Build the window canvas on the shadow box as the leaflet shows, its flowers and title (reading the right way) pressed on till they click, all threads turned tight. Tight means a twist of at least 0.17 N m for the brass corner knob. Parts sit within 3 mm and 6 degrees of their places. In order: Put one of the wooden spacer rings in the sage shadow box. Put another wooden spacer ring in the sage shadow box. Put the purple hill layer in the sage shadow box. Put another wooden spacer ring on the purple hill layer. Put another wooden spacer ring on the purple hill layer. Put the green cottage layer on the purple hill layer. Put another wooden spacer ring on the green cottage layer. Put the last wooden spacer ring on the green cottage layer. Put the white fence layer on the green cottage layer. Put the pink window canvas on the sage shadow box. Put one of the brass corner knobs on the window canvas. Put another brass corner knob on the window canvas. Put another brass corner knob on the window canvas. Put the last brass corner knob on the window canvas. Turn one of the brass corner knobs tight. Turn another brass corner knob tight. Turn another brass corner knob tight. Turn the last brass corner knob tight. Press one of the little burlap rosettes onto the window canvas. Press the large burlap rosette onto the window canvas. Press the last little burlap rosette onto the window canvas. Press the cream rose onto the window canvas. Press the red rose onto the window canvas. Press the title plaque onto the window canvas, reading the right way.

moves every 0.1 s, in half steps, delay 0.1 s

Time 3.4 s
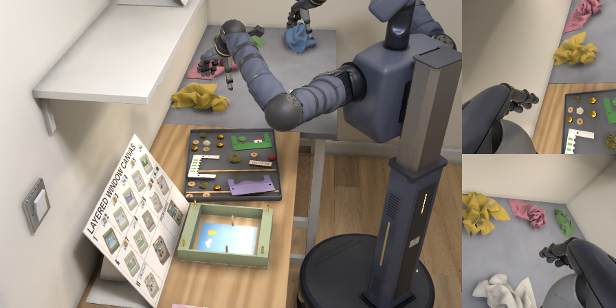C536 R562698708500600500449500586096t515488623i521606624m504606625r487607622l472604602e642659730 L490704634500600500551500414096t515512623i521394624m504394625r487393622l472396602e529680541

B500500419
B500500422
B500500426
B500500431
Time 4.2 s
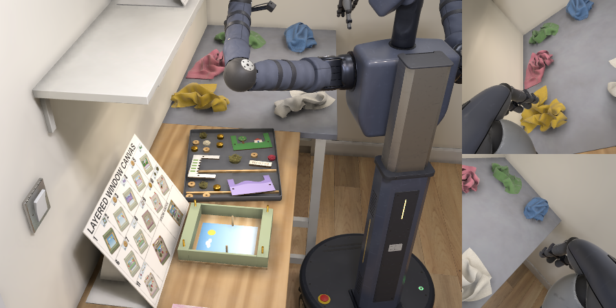C536 R605698729500600500490500599096t515488623i521606624m504606625r487607622l472604602e687659715 L508704692500600500510500401096t515512623i521394624m504394625r487393622l472396602e504680592

R498500500 B500500464
L498500498 B500500472
B500500480
R498500498 L498498498 B500500489
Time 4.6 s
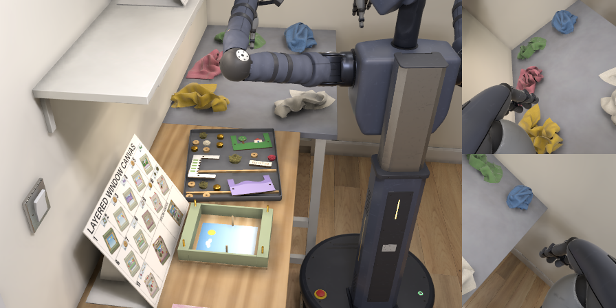C536 R617698731500600500501500600096t515488623i521606624m504606625r487607622l472604602e697659708 L517704705500600500499500400096t515512623i521394624m504394625r487393622l472396602e502680606

L498498498 B498500497
B491500500
L500500496 B480500500
B467500500
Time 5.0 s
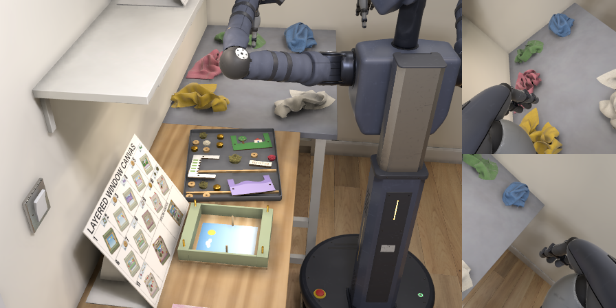C536 R619698730500600500503500600096t515488623i521606624m504606625r487607622l472604602e699659705 L518704706500600500497500400096t515512623i521394624m504394625r487393622l472396602e502680606

B456500500
B447500500
B440500500
B436500500
